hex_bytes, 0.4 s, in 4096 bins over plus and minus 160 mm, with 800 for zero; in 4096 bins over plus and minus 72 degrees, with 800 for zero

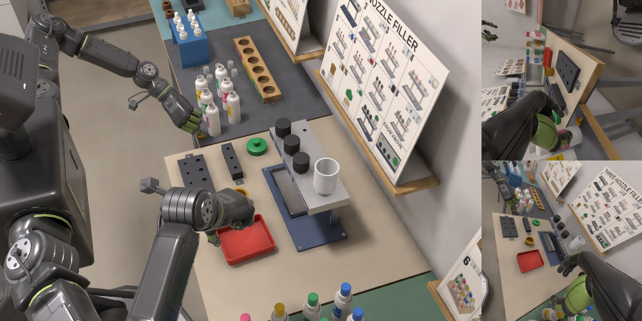R -72 834 578, -1 100 -1, 56 1 83, 45, tips 15 17 124, 24 77 125, 7 77 125, -10 40 65, -21 39 59. L -187 1098 1147, 62 76 20, -30 0 95, 17, tips 15 -24 125, 15 -69 125, 6 -43 74, -10 -40 66, -21 -39 60. Base. Camera 1151, -4 74 67, 100 5 0

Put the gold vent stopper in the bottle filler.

8008008008008008008778008008008008008008008008008008008008008008008187FF83880C7F8808D4C800800800800800800800800800800800800800800800800800800
